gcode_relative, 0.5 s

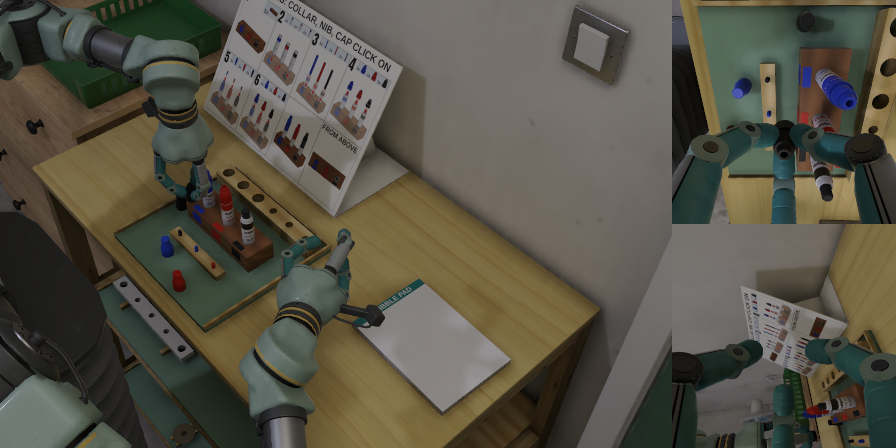R 518 -190 205, 84 52 -16, -38 35 -85, 39, tips 0 -28 146, 24 14 147, -24 14 147. L 473 110 139, 0 0 -100, 87 49 0, 11, tips 0 14 146, 12 -7 146, -12 -7 147. Base. Camera -2 -765 1065, 47 51 -72, 74 -67 1

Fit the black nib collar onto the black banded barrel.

T1 G91 G1 X-0.1 Y-0.7 Z-0.1 A0.0 B0.0 C0.0 S39.5
T2 G91 G1 X37.2 Y-68.4 Z6.3 A0.0 B0.0 C0.0 S0.0
